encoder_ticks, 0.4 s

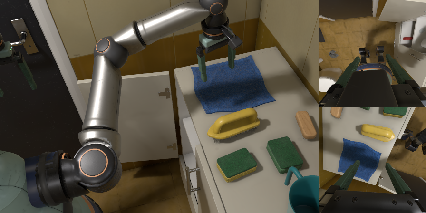R joints 109 12 70 79 75 105 70, 303 -597 1022, 1 -7 -100, -22 97 -7, 80. L joints 135 4 -95 78 -46 97 -105, 346 -37 1084, 0 0 -100, 0 -100 0, 80. Torso joints 229. Camera -378 -351 1686, 67 -6 -74, -21 -97 -11
3287,2187,2841,2948,2900,3239,2847,80,3582,2090,965,2937,1529,3154,857,80,229

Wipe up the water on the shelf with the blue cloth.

3365,2192,2941,2953,2799,3159,2893,80,3583,2090,965,2936,1529,3155,857,80,228
